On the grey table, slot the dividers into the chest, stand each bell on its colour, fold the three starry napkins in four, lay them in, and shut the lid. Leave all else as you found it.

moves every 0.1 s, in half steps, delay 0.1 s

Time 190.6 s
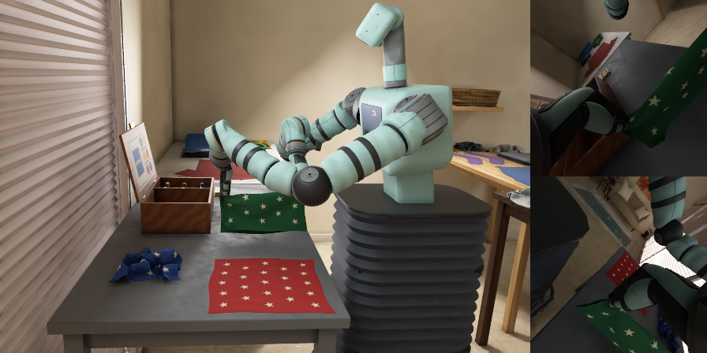C513 R529582546500600500507500400000t511533605i517540605m502540606e527565636 L474582542500600500507500400000t511466604i519460605m503459605e528557475

hold
hold
hold
hold
hold
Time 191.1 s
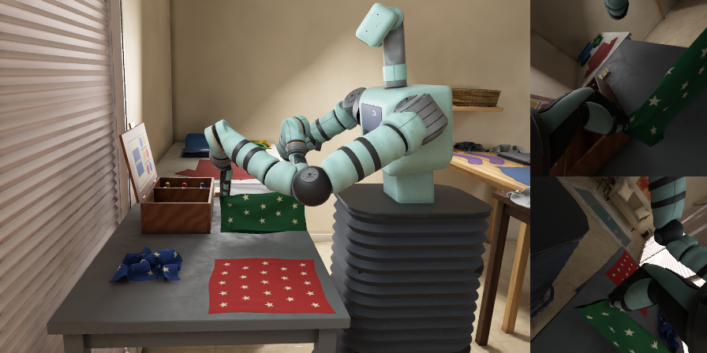C513 R529582546500600500507500400000t511533605i517540605m502540606e527565636 L474582542500600500507500400000t511466604i519460605m503459605e528557475

hold
hold
hold
hold
hold
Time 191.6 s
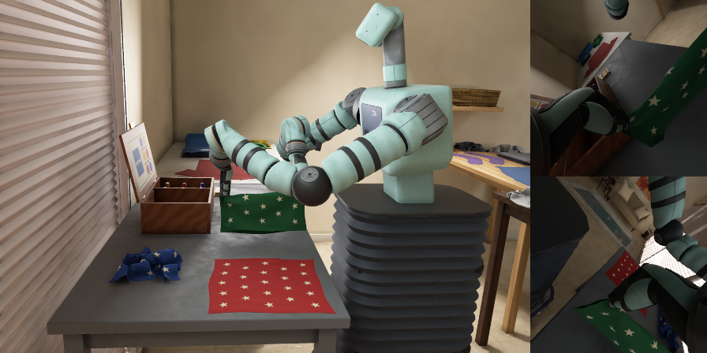C513 R529582546500600500507500400000t511533605i517540605m502540606e527565636 L474582542500600500507500400000t511466604i519460605m503459605e528557475

hold
hold
R501504503498500499500 L501502504498500499500
R502510507496500499500 L501508509496500501500
R500516515494500500500 L502516515494500500500
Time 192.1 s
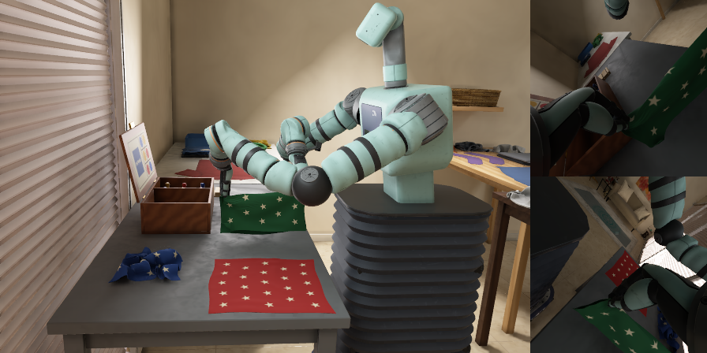C513 R529583546500600499507499400000t511533605i517540605m502540606e529566637 L474583542500600499507499400000t511466604i519460605m503459605e528557476

R500520521492500500500 L500520521492500500500
R501520525492500500500 L499518525492500500500
R499518529494500500500e538520533 L499516529494500500500
R501516532496500501500e536514532 L499514529496500501500
R501514530e532510531 L501514530
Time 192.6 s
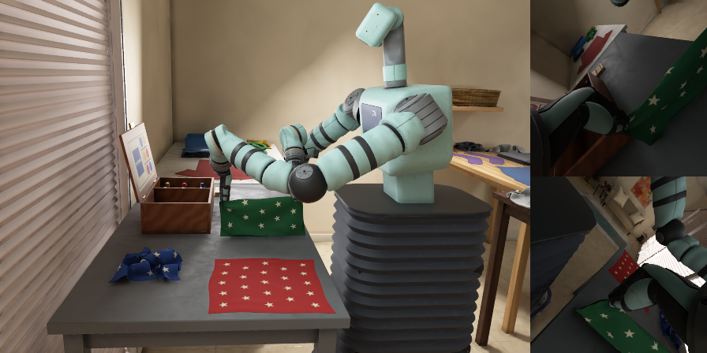C513 R529588552501600493507493401000t511533605i517540605m502540606e537571645 L473588548501600493507493401000t511466604i519460605m503459605e527557482

R499514529498500499500 L501514530497500501500
R499516529496500499500 L499516529496500501500
R499518529496500501500 L499516529496500501500
R500518527496500501500 L500516527495498503500
R501520525494500498500 L501518525494498505500
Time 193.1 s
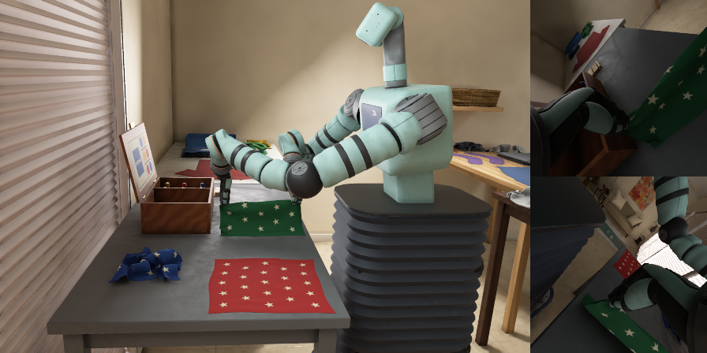C513 R528593560501599489507489401000t511533605i517540605m502540606e546573653 L473593556501599489507489401000t511466604i519460605m503459605e526557490

R499522525494500498500 L502520526494500505500
R499522525494500500500 L501520525494500505500
R501520525496500501500 L501520525494500505500
R501520525496500501500 L501520523494500505500
R499520525494500500500 L501520523494500505500
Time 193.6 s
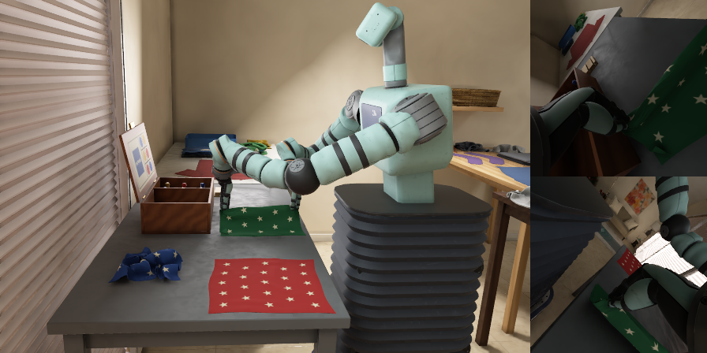C513 R528600568502599484507484402000t511533605i517540605m502540606e556575660 L472600564497599483508484402000t511465604i519460605m503459605e526557498

R499520525 L501520525494500505500
R501522523496500499500e531506509 L501518525495498503500
R501522523494500500500 L501520523495500503500
R501520525494500500500 L501520523494500505500
R501520525494500500500 L502518526492500506500
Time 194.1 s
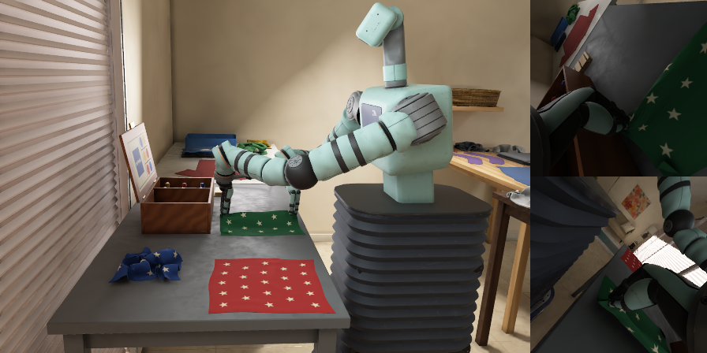C513 R527606575502598478507478403000t511533605i517540605m502540606e566575664 L472607571495597478509478403000t511465604i519460605m503459605e526556507

R499520525494500500500 L501518523492500504500
R499516523 L501516523497500503500
R500514519 L502512520e501484532
R500508513 L500506513e497482522
R501502509 L501502509e499486516
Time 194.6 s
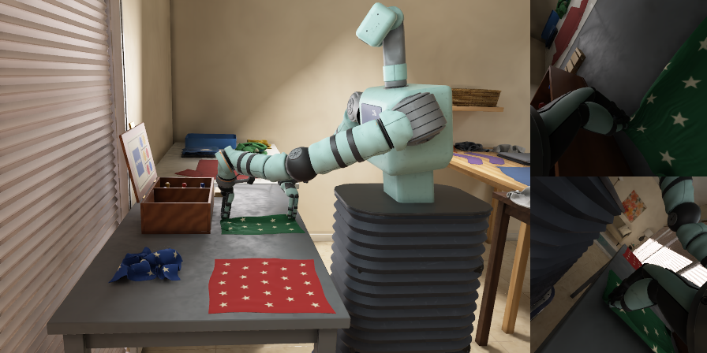C513 R527612582502597474507474404000t511533605i517540605m502540606e572575667 L471612578492596473510474404000t511464604i519459605m502459605e527552518

hold
hold
R503500499
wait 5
L502496494
hold
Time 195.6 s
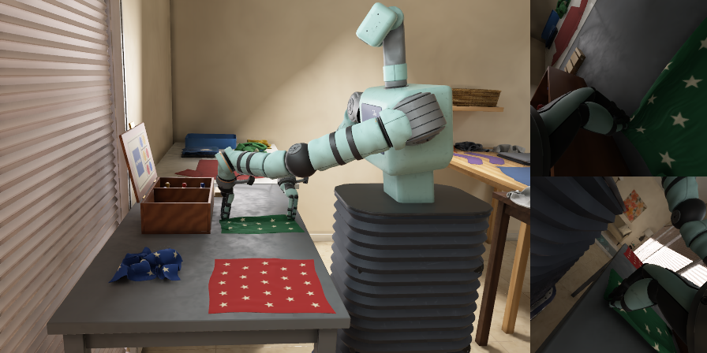C513 R527613583502597474507474404000t511533605i517540605m502540606e573574668 L471613579492596473510474404000t511464604i519459605m502459605e527552518

hold
hold
R503498499t504520492i500490496m502494496 L504496501t503484493i498510495m501505497
R502498501t503506497i501503500m501503498 Lt502497498i499498500m501495500
R502496501t502490499i501517501m501519501 L504494499t501513501i499486501m500484501e496492501
